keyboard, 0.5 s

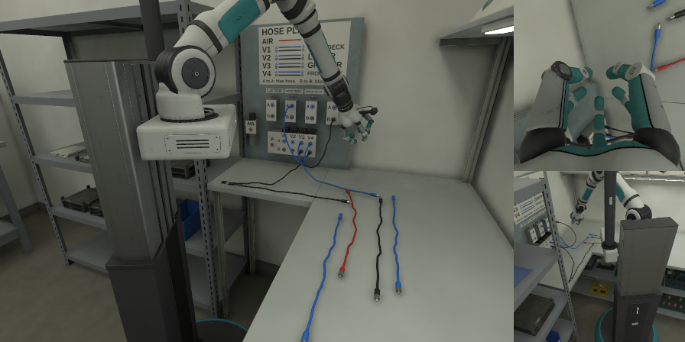R 412 300 1120, 52 81 28, -85 49 18, 45, tips 0 -31 147, 29 -9 146, 18 25 147, -18 24 147, -29 -10 146. Base. Camera 530, -1 37 93, 100 2 0

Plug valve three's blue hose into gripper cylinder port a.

> a6 f52 s28 k10 e17 j3 x5 thumb 0 2 0 index -1 0 0 middle -1 -2 0 ring 2 -2 -1 little 2 1 1
